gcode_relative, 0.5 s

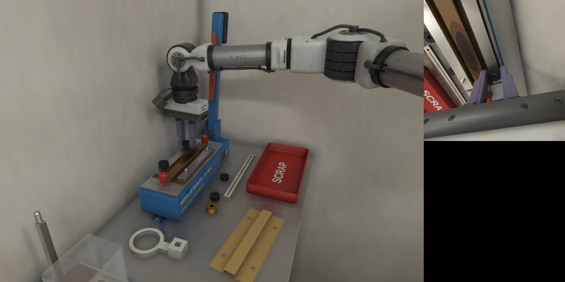R 883 -39 96, 0 0 -100, 96 29 0, 23. Base. Camera 345 405 428, 64 -64 -43, -71 -71 0

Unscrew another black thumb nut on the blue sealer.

G91 G1 X-0.3 Y-0.2 Z-0.1 A0.0 B-0.1 C59.0 S12.4
